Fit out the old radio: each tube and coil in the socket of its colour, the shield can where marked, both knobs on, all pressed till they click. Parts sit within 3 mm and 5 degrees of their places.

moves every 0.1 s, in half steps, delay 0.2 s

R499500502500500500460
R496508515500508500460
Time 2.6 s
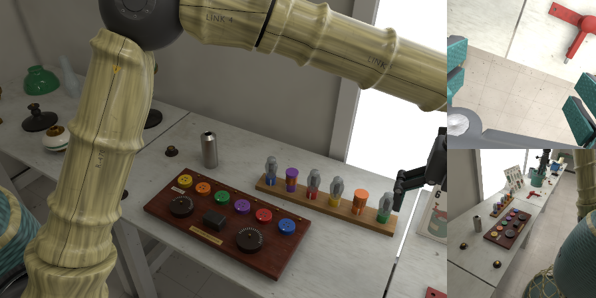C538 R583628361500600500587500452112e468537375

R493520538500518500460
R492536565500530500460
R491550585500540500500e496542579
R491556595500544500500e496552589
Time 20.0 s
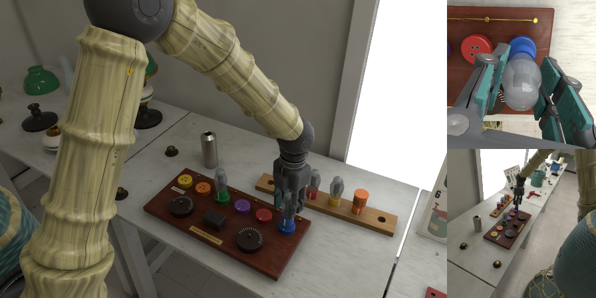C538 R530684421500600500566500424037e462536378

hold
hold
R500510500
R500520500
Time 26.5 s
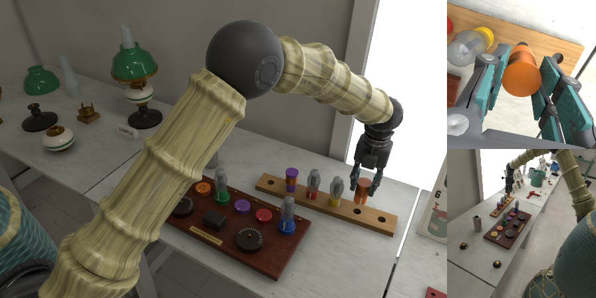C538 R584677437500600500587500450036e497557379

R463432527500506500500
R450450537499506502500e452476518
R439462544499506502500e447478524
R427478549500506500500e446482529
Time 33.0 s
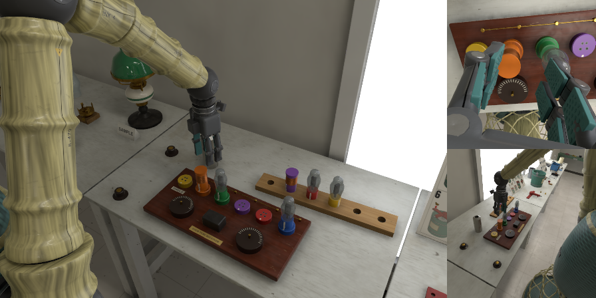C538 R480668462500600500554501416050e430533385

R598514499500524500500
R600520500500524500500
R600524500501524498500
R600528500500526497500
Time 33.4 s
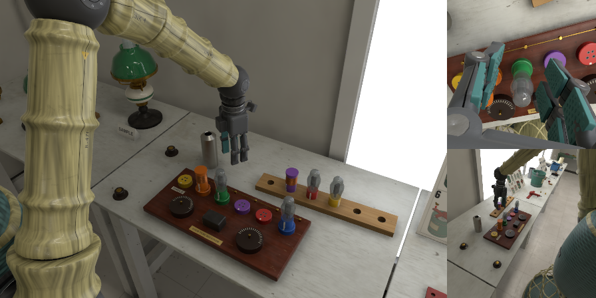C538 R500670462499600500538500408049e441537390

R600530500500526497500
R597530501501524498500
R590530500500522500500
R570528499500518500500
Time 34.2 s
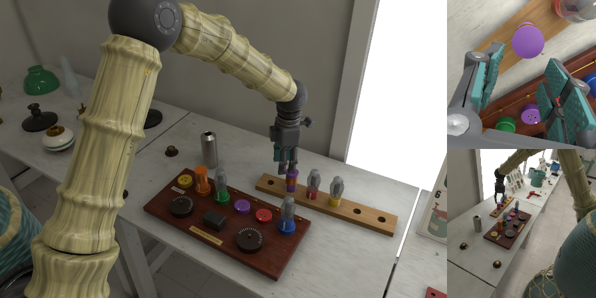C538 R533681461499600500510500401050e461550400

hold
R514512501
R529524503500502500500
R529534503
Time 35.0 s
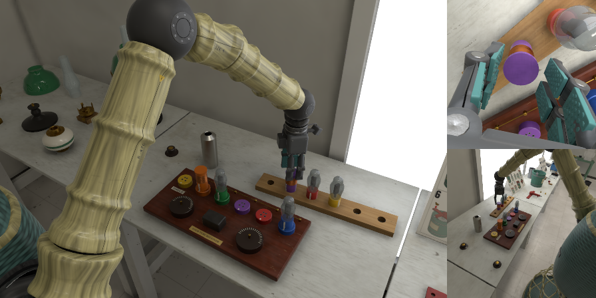C538 R539689462500600500509500400050e467555404

R500510500500500500474
R500506500
hold
hold
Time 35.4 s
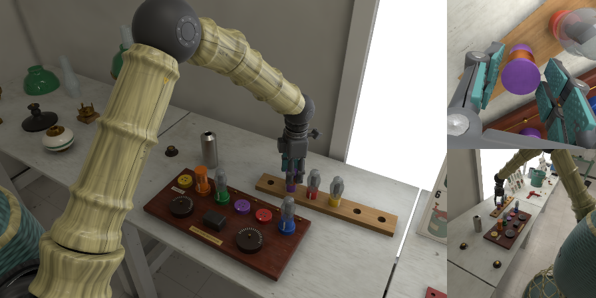C538 R539692462500600500509500400037e468557405

hold
hold
R497478500
R494458498500496500500
R476450488500486500500
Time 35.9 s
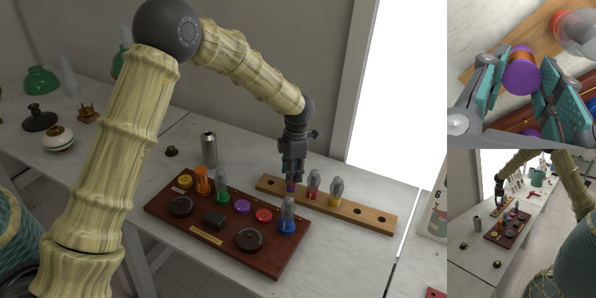C538 R539691462500600500509500400036e468556404

R456456478500474500500
R438466471500468500500
R428474465500464500500
R425478463500464500500
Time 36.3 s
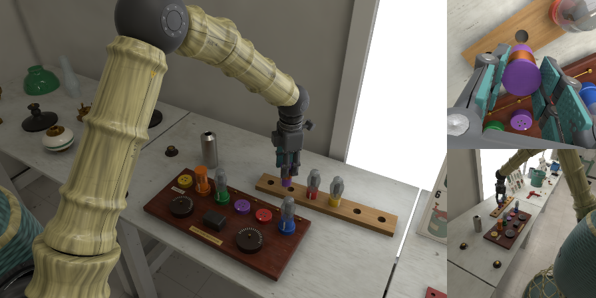C538 R531682458500600500526500403036e462547396

R422482463499464502500
R422486463499464502500
R426488464499464502500
R437494470499468502500
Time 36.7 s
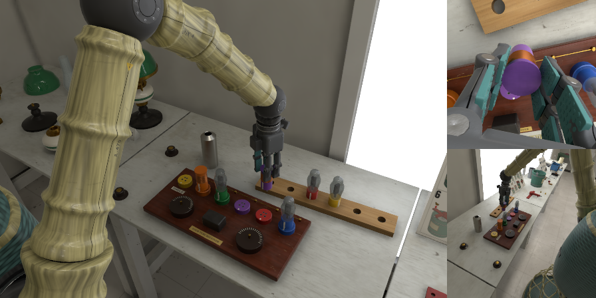C538 R514678450501600500551500414036e455538386

R453502478499476502500
R474506487
R493502497500496500500
hold
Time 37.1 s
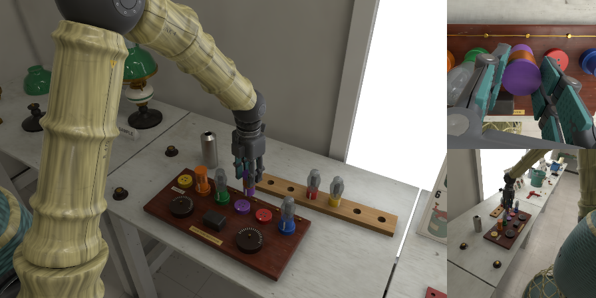C538 R504678445500600500565500424036e452534380

hold
R488504490
R477508481
R475512480
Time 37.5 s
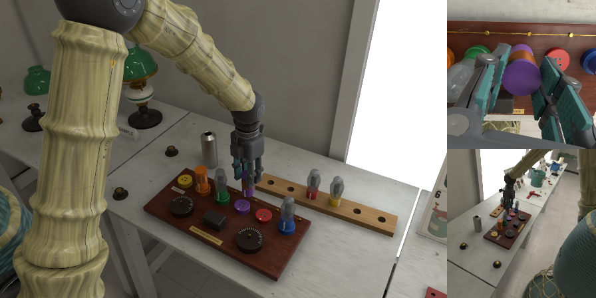C538 R503678444500600500566500425036e452534379

R481516485
R491518492
R497516497
R500512500
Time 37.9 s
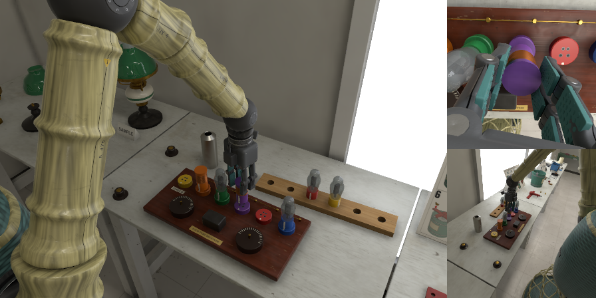C538 R499682441500600500566500425036e451533379

R500512500
hold
hold
hold
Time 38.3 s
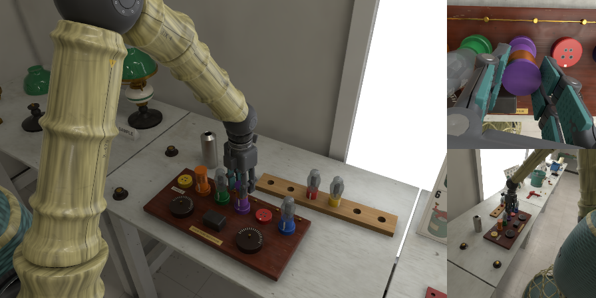C538 R499684441500600500566500425036e452534381

R500508500
R500520500
R500524500
R500520500
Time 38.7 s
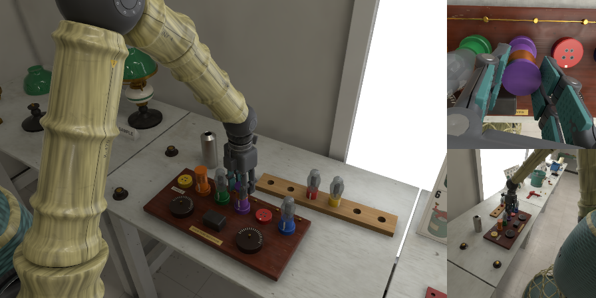C538 R499686441500600500566500425036e453535382

R498524499
R498528499
R498530499
R498528499
R500520497
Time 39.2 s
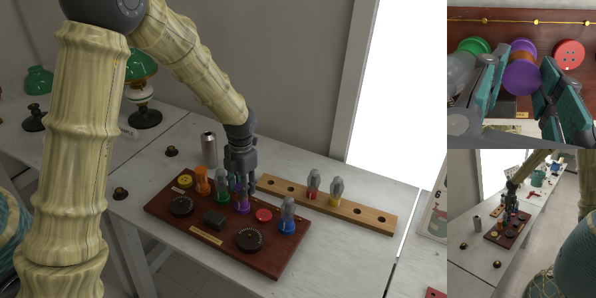C538 R499686441501600500566500424036e453535382

R500510497
R498502499
R498494499
hold
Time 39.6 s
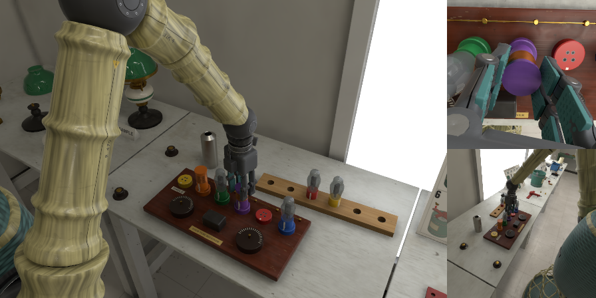C538 R499686441501600500566500424036e453535382

hold
R498494499499500502513
hold
hold
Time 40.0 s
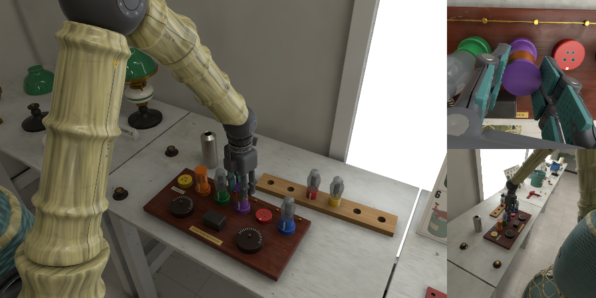C538 R499686441500600500565500424037e453535382

R500492500
R500476500
R503458500
R514454501500498500500
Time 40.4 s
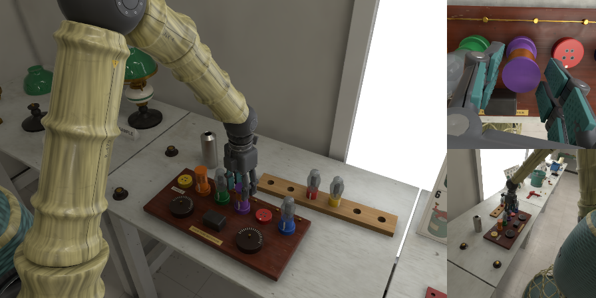C538 R499684441500600500566500424050e452534380

R532464505500496500500
R561476513500494500500
R584484516500492500500
R597490516500490500500
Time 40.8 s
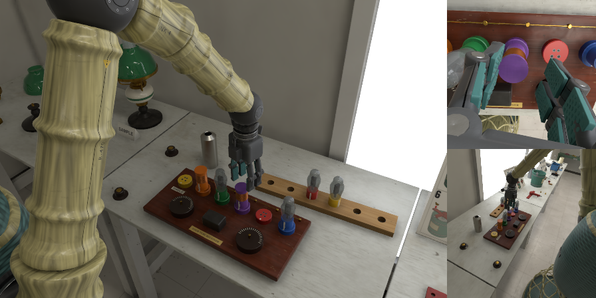C538 R506675442500600500568500426050e454533376

R603496516500490500500
R603498516501490498500
R601500517501490498500
R599500518501492498500
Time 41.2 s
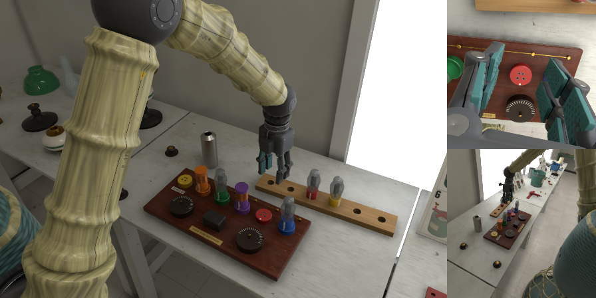C538 R528674446500600500573500432050e469538377

R594504517500492500500
R574510513500492500500
R552512508
R525506504501498498500
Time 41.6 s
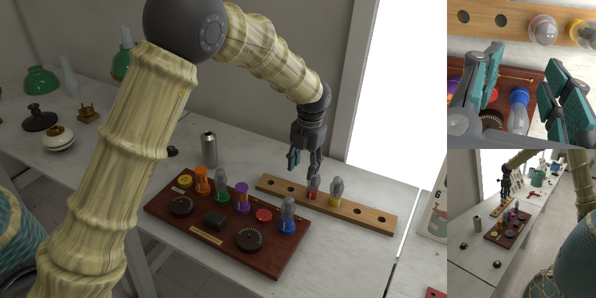C538 R548675449499600500577501436050e483546378

hold
hold
hold
R507518513
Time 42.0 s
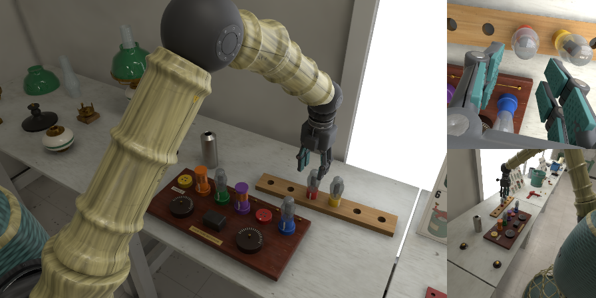C538 R551676449499600500578501437050e485548378

R515538523
R515556523
R510560513
R503550505501502498500
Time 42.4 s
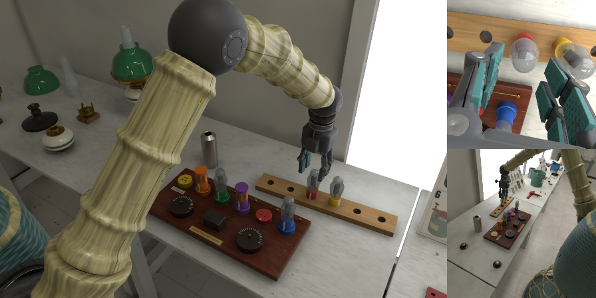C538 R554683453499600500578500437050e488553383

R499538502
R497526500
R498516499500500500475
R500506500
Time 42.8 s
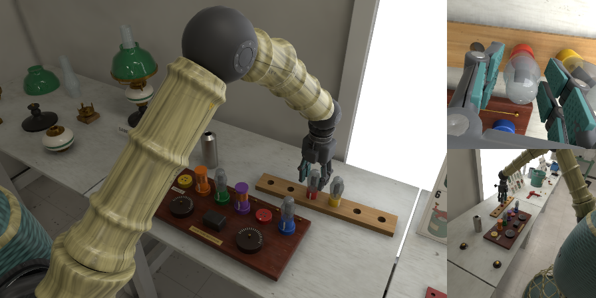C538 R554692454500600500577500436050e491557387

R500502500
hold
hold
hold
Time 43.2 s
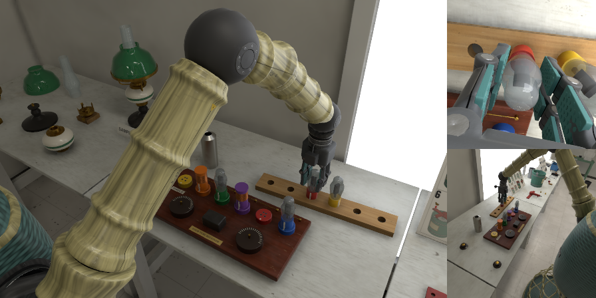C538 R554693454500600500577500436037e491558387

hold
R498480499
R496462499
R482452491
R464458481500502500500
R441464471500504500500
